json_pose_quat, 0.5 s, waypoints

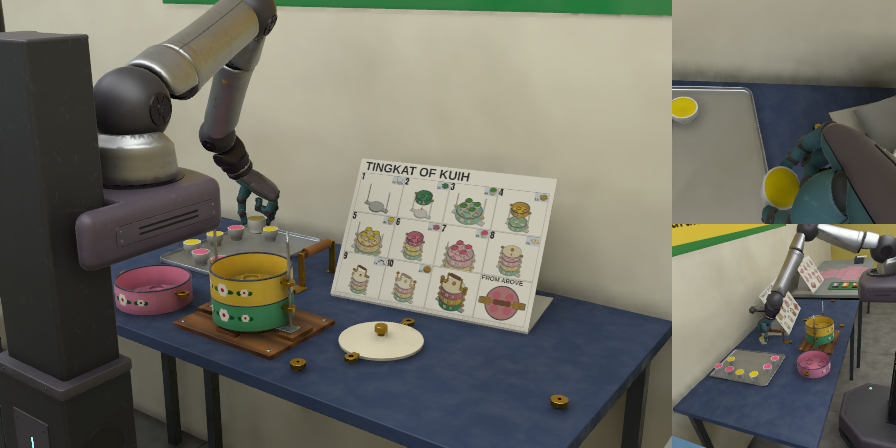R 601 274 117, 2 25 -97, 80 -58 -13, 22, tips 15 21 124, 15 73 125, 6 44 65, -9 41 58, -21 40 52. Base. Camera -693 -957 659, 75 58 -30, 61 -79 -1
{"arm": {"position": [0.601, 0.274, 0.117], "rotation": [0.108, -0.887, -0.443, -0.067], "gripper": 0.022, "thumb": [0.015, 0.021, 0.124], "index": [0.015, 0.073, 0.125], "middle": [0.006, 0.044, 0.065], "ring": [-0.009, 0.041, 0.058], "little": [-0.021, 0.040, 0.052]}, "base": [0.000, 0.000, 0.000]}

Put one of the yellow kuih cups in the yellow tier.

{"arm": {"position": [0.485, 0.174, 0.197], "rotation": [0.106, -0.914, -0.384, -0.070], "gripper": 0.008, "thumb": [0.015, 0.032, 0.122], "index": [0.016, 0.062, 0.123], "middle": [0.006, 0.045, 0.062], "ring": [-0.010, 0.042, 0.057], "little": [-0.021, 0.041, 0.051]}}
